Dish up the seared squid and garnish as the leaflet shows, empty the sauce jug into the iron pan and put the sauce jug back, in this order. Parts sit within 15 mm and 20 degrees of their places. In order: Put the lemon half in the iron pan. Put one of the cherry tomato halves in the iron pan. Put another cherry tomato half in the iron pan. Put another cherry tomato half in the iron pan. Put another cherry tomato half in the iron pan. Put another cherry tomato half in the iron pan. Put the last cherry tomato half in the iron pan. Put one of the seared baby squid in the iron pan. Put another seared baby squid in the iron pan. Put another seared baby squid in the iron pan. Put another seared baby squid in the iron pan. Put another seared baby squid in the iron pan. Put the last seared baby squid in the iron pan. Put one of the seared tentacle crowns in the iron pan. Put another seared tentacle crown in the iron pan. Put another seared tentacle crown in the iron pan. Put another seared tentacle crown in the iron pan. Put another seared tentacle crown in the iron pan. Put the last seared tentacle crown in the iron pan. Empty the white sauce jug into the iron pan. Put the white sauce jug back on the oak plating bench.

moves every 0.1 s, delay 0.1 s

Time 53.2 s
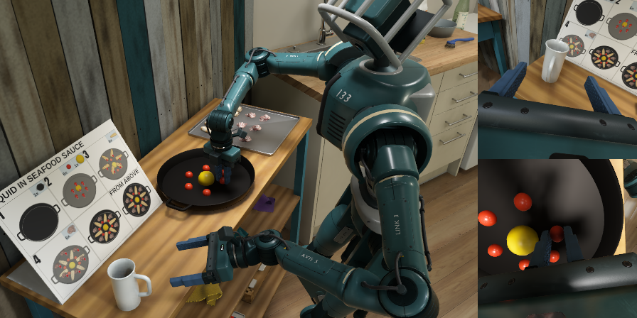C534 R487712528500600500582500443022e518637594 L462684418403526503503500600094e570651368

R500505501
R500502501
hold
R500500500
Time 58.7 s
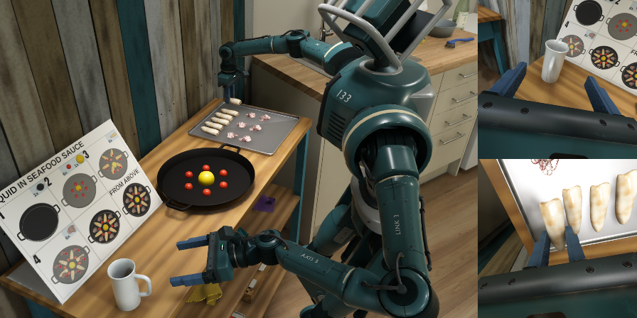C534 R489700657500600500455500411025e557628628 L462684418403526503503500600094e570651368

R482485448500495500500
R480495444500493500500
R480499442499493499500
R480500442499493499500e481499493
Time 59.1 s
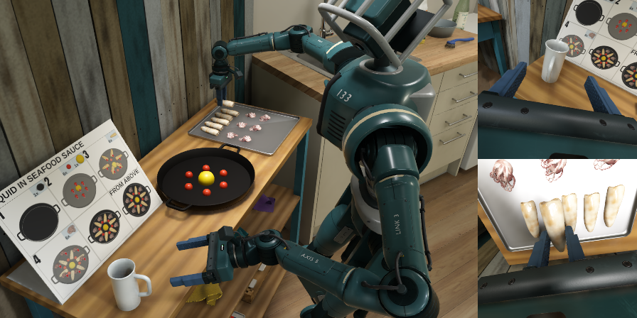C534 R481696633500600501463501407025e555627627 L462684418403526503503500600094e570651368

R479500442499493500500e481497492
R479500441499493501500e476499489
R480500442500493500500e475502487
R480500442500493500500e472500484
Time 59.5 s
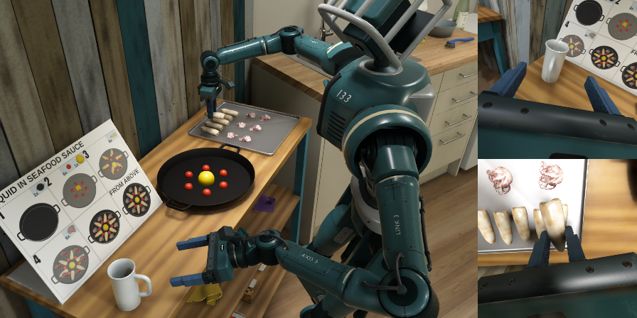C534 R473696611500600500472500404025e548626624 L462684418403526503503500600094e570651368

R479500442500493500500e468500480
R479499442500492500500
R480500442500492500500
R479500442499493500500
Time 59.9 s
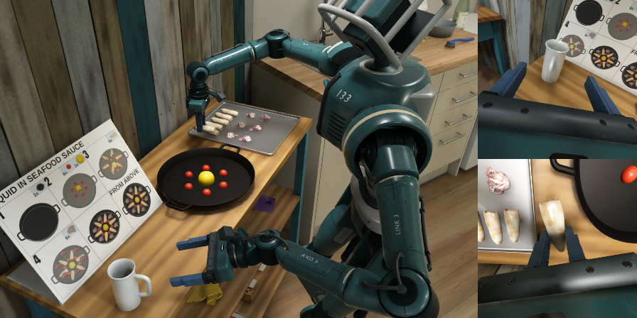C534 R464696583500600501484501401025e531627613 L462684418403526503503500600094e570651368

R479500442499493500500e468502467
R480500443500493500500e468500463
R480501443500493501500e470501460
R479503443500494501500
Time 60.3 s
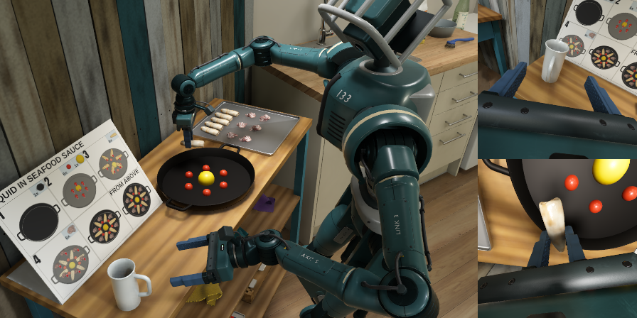C534 R455696558500600500495500400025e518628597 L462684418403526503503500600094e570651368

R480507443500494500500
R483519451500495500500
R486529461
R492533479
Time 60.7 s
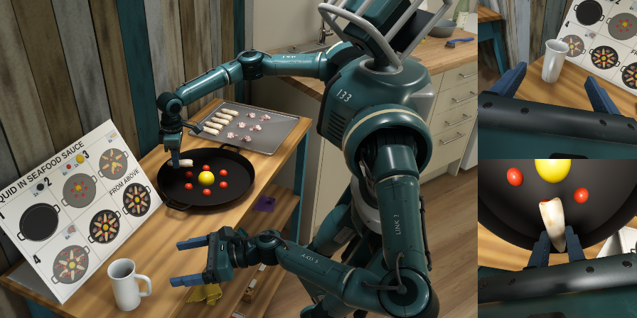C534 R448704536501600500501500400025e509634576 L462684418403526503503500600094e570651368

R497531493
R499522501
R500513501500500501512
R500506500
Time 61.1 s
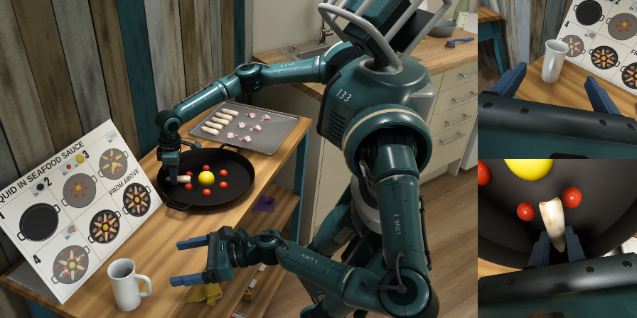C534 R447713534500600500501500400026e509639572 L462684418403526503503500600094e570651368

hold
hold
hold
hold
R500487500e499490504
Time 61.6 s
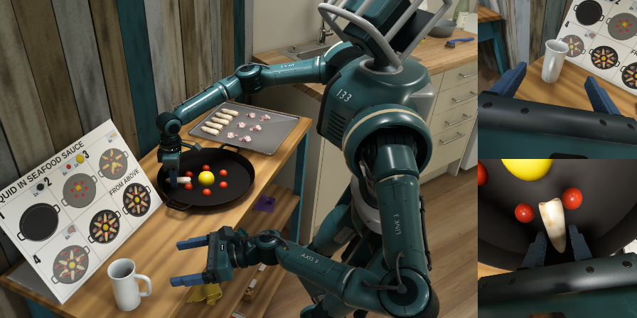C534 R447714534500600500501500400037e509640572 L462684418403526503503500600094e570651368

R501474502e499483509
R504465511e501479519
R507465523500502499500
R511472538500506499500
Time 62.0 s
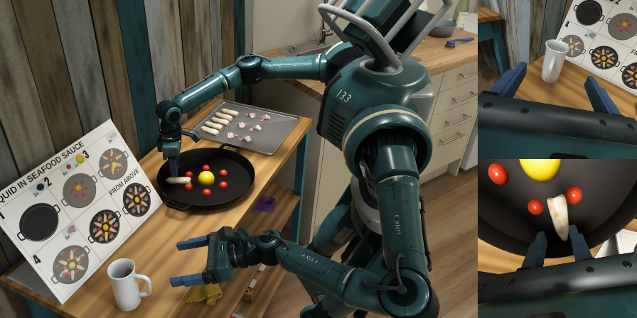C534 R448703537500600500501500400037e509634577 L462684418403526503503500600094e570651368

R514483548499510500500
R515492553499512500500
R516497554500512499500e524494539
R516500554500512499500e523494534
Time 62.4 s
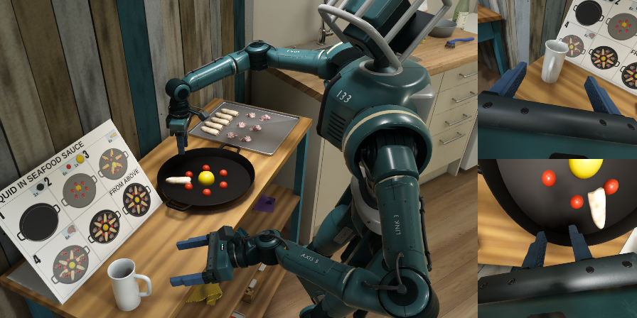C534 R454696561500600500484500401037e519628598 L462684418403526503503500600094e570651368

R516500555500513500500
R516500554500513500500
R516500555500512500500
R515500555501512499500
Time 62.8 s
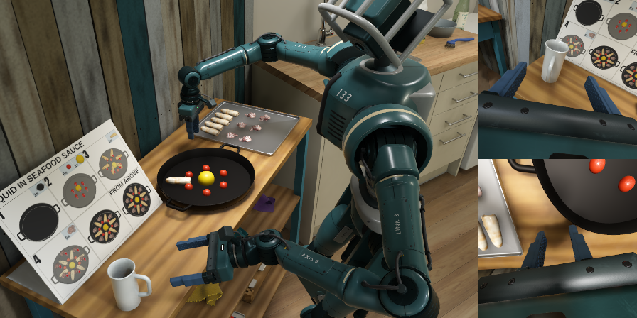C534 R461696585499600499465499406037e531627612 L462684418403526503503500600094e570651368

R515501553501512499500
R515503551500511500500e522498517
R515506549500510500500e519498514
R511510538500506500500
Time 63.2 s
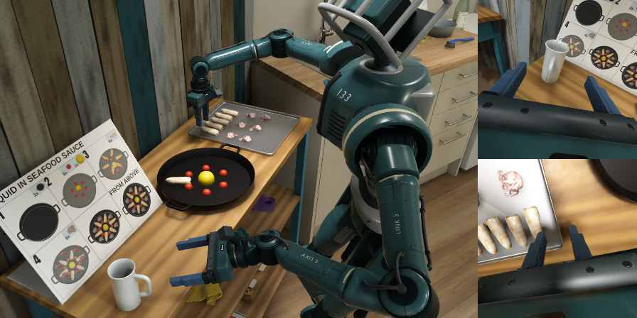C534 R467697607500600500450500413037e540627620 L462684418403526503503500600094e570651368

R508514527
R503509513
R501503504
hold
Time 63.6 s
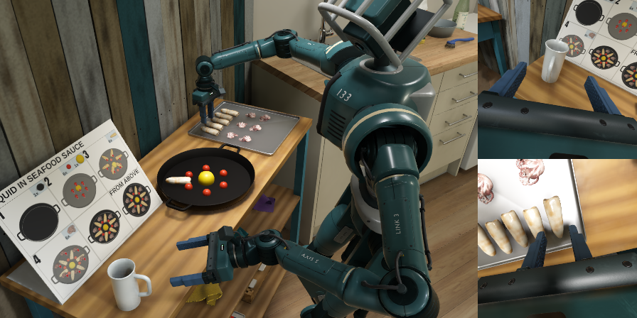C534 R469701615500600500449500414037e543629621 L462684418403526503503500600094e570651368

hold
R498511500500501500500
R497522501
R498526501
R499523500
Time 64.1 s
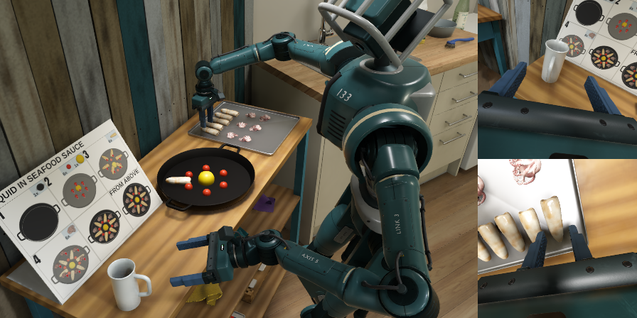C534 R469708615500600500448500415037e541632619 L462684418403526503503500600094e570651368

R500518499
R500512500
R500506500
R500502500
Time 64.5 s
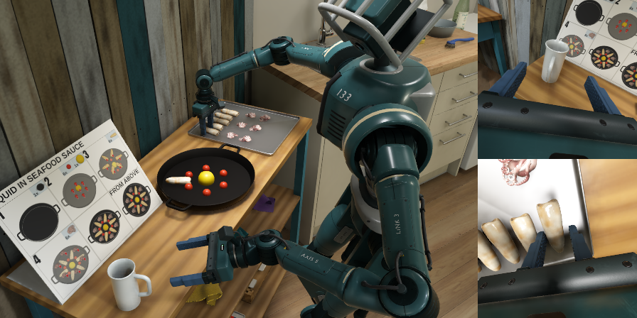C534 R469714615500600500448500415037e540634618 L462684418403526503503500600094e570651368

hold
R500500500500500500485
hold
hold
hold
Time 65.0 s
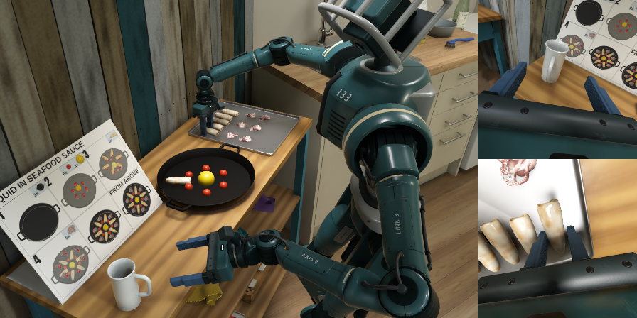C534 R469714615500600500448500415026e540634618 L462684418403526503503500600094e570651368

hold
R500500500500500500494
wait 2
R500486500
R499471497
R497462484500503500500
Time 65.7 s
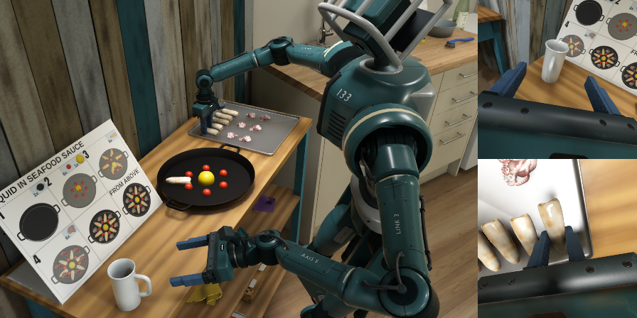C534 R468710615500600500448500415025e541632619 L462684418403526503503500600094e570651368

R495463469500506500500e497483500
R491472453500510499500e486486492
R489485443500514499500e480494486
R488495439500516500500e476498482
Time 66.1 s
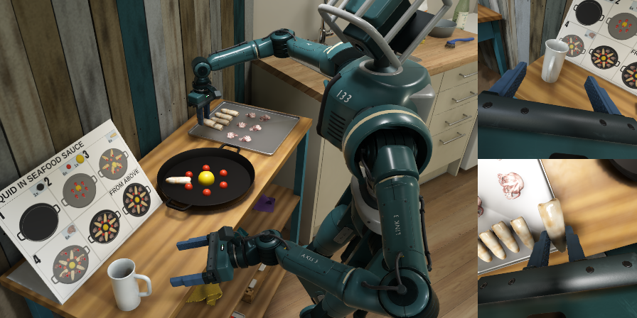C534 R466697599500600500438500421025e536627617 L462684418403526503503500600094e570651368

R489500439500516500500
R489502438500517500500
R489506439500516500500
R489517446500513500500
